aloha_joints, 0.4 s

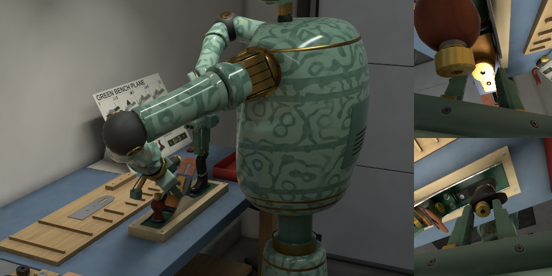R joints 104 19 -118 124 104 -76 137, 350 -60 1035, 1 1 -100, -20 -98 -1, 28. L joints 70 59 -107 120 99 -29 111, 351 114 969, -1 -72 -70, 86 -36 36, 38. Torso joints 453. Base. Camera -441 1504 1616, 42 -86 -30, -90 -44 0
[1.218, 1.034, -1.870, 2.102, 1.732, -0.509, 1.931, 0.34, 1.810, 0.333, -2.055, 2.162, 1.816, -1.328, 2.395, 0.26, 0.453, 0.000, 0.000, 0.000]

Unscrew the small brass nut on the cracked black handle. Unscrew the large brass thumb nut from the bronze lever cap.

[1.247, 1.031, -1.902, 2.105, 1.736, -0.485, 2.222, 0.00, 1.784, 0.351, -2.021, 2.163, 1.828, -1.375, 2.095, 0.00, 0.451, 0.000, 0.000, 0.000]
